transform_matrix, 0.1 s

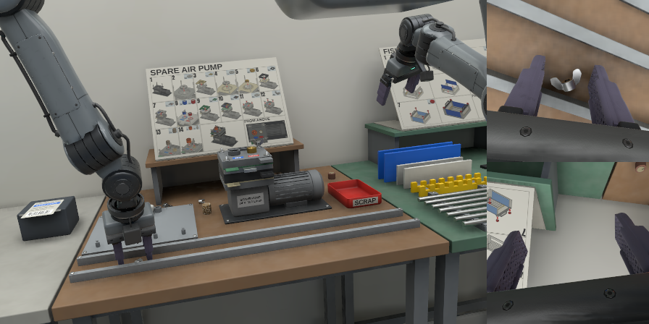R 416 -288 1135, 60 -8 -79, -17 96 -23, 94. L 156 465 880, 33 5 -94, 19 -98 1, 48. Base. Camera -669 340 1268, 96 -15 -24, -17 -98 -9
right matrix: -0.779 -0.173 0.602 0.416 -0.276 0.958 -0.082 -0.288 -0.562 -0.230 -0.794 1.135; gripper: 0.094
left matrix: 0.923 0.194 0.332 0.156 0.187 -0.981 0.054 0.465 0.336 0.012 -0.942 0.880; gripper: 0.048
base: 0.000 0.000 0.000

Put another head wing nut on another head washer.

right matrix: -0.779 -0.173 0.602 0.416 -0.276 0.958 -0.082 -0.288 -0.563 -0.230 -0.794 1.135
left matrix: 0.922 0.200 0.332 0.156 0.192 -0.980 0.057 0.465 0.336 0.011 -0.942 0.877
